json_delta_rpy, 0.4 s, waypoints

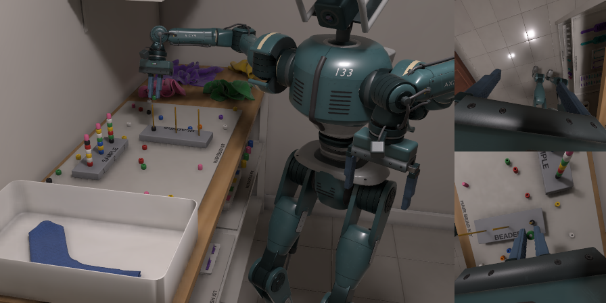R 150 -642 168, 34 17 -92, 47 -88 1, 16. L 428 311 277, 0 0 -100, 0 -100 0, 110. Base. Camera 1280 626 805, -69 -57 -46, -64 77 1

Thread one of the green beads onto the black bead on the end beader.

{"right": {"position": {"x": 20.6, "y": 9.5, "z": -4.3}, "rotation": {"roll": 0.0, "pitch": -0.1, "yaw": 0.0}, "grip": 0.06}, "left": {"position": {"x": 0.0, "y": 0.0, "z": 0.2}}, "base": {"forward": 0.0, "left": 0.1, "turn_left": 0.0}}
